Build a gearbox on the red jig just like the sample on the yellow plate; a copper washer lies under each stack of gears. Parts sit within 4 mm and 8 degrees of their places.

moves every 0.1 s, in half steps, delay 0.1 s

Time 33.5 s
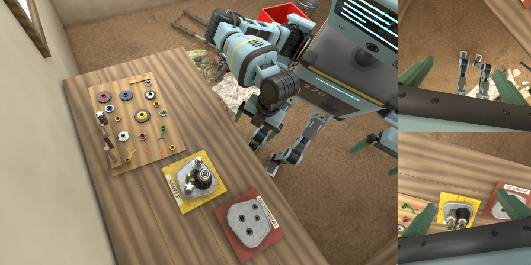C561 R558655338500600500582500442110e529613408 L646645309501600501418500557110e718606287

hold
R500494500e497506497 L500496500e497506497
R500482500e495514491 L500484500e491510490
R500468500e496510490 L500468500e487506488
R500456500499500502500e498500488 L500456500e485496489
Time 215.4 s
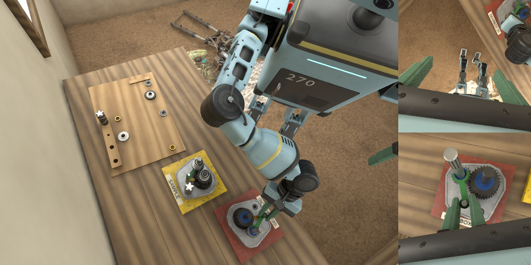C561 R571690273471587460419500558017e526618334 L630616291500600501406500534110e699593287

hold
R500506500
R500510500
R500512500500498500500
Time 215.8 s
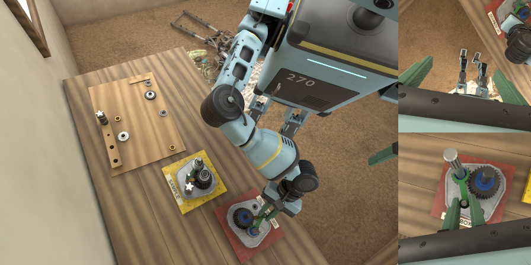C561 R571692273471587460419500559017e526619334 L630616291500600501406500534110e699593287

R501510498
R500506500
hold
hold
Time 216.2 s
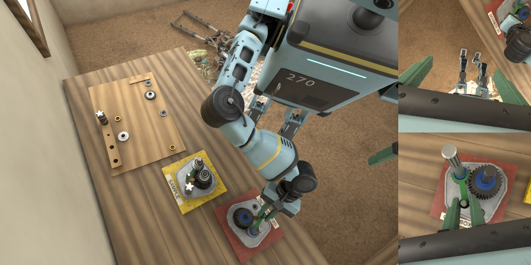C561 R571693273471587459418500558017e526619334 L630616291500600501406500534110e699593287

R500502500500500500500
R500502500500500500510
hold
hold
hold
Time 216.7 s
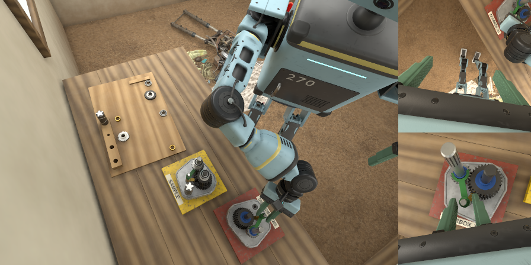C561 R571693273471587459418500558027e526620334 L630616291500600501406500534110e699593287

R500498500
R500486500
R498470499
R493454501
R482444508
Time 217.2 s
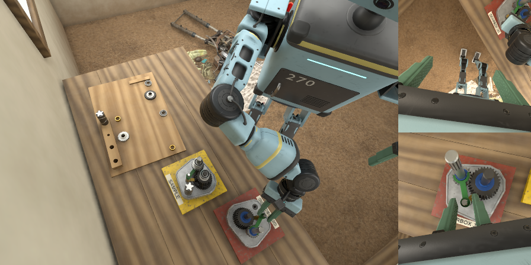C561 R571688273471587459418500558027e525618334 L630616291500600501406500534110e699593287

R455452520
R425470534503502499500e431468537
R410482541506504496500
R405490543507504494500
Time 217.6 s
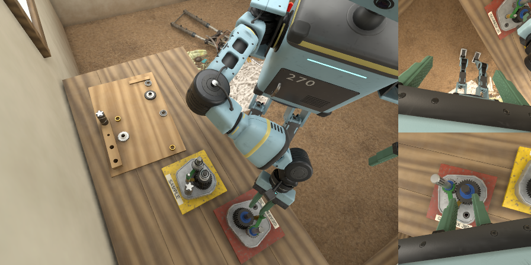C561 R559679279471587460419500559027e515611339 L630616291500600501406500534110e699593287

R406496546507502494500
R406498546508504497500e429488568
R405500548508504497500e435488570
R405500548509504495500e439492576
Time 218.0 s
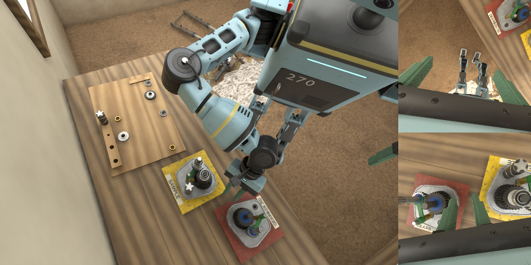C561 R538678289474590466420500561027e497608353 L629615291500600501406500534110e699593287

R407502548509504493500e443496581
R408500547507504492524e452494582
R406504550509504493500e459496580
R406500550509506495500e465496581
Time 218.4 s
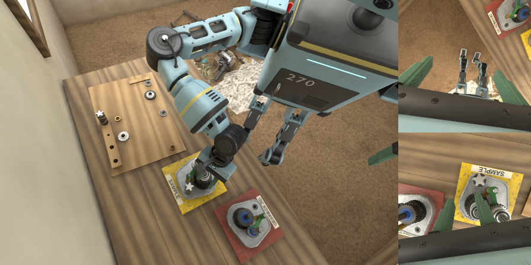C561 R517679300478593472422500563044e485607371 L629616291500600501406500534110e699593287

R408504551509506493500e470500579
R407504553509504493500e475500578
R411502554509504493500e481502572
R411498554507506492500e486500570
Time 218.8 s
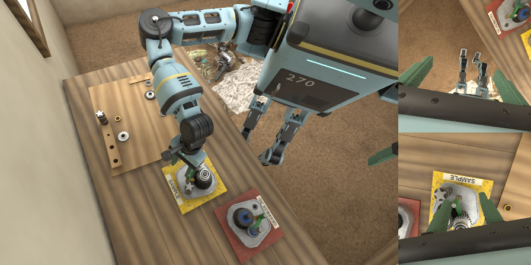C561 R494679313483597480425500566051e477607393 L629616291500600501406500534110e699593287

R411502554507506492500
R412504557509504493500
R412502557509504493500
R411502559509504493500
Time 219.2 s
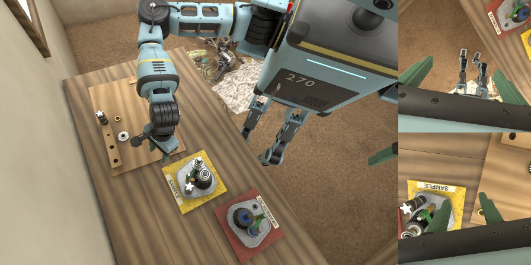C561 R474679326488598487427500569051e475607407 L629616291500600501406500534110e699593287

R413502560509504495500
R415502560507506494500
R415502560507506494500
R414502562507504494500
